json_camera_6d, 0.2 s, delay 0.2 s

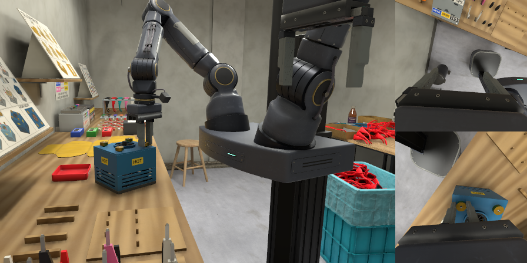R -165 33 935, -2 99 17, -54 14 -83, 23. L 171 -78 428, -2 98 17, -47 -16 87, 110. Base. Camera 337, 2 -98 -17
{"right": {"position": [-0.165, 0.033, 0.935], "rotation": [0.843, 0.104, -0.527, -0.537, 0.135, -0.833], "gripper": 0.023}, "left": {"position": [0.171, -0.078, 0.428], "rotation": [-0.884, 0.067, -0.463, -0.467, -0.161, 0.869], "gripper": 0.110}, "base": [0.000, 0.000, 0.000]}

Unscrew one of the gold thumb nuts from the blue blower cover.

{"right": {"position": [-0.167, 0.033, 0.936], "rotation": [0.985, 0.043, -0.165, -0.170, 0.167, -0.971], "gripper": 0.038}, "left": {"position": [0.171, -0.078, 0.428], "rotation": [-0.884, 0.066, -0.463, -0.467, -0.160, 0.870], "gripper": 0.110}, "base": [0.000, 0.000, 0.000]}
